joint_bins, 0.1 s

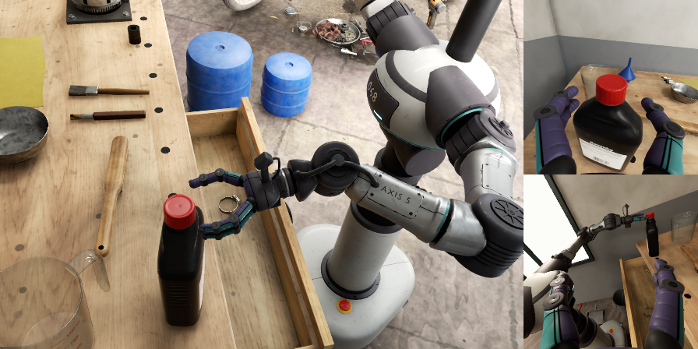R joints 143 48 37 75 25 -82 16, 352 -164 433, -5 99 -13, 97 2 -24, 83, tips 0 -50 96, 8 49 97, -8 49 97. L joints 115 60 78 98 -142 -43 156, 508 272 378, 98 3 -17, 3 -100 0, 64, tips 0 38 96, 8 -38 97, -8 -38 97. Torso joints 233. Camera 567 632 861, -23 -62 -75, -97 24 9

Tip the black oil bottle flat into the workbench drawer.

128 128 128 128 128 128 128 255 128 128 128 128 128 128 128 128 128 126 124 127 120 129 132 127 173 128 128 128 128 129 128 128 129 128 128
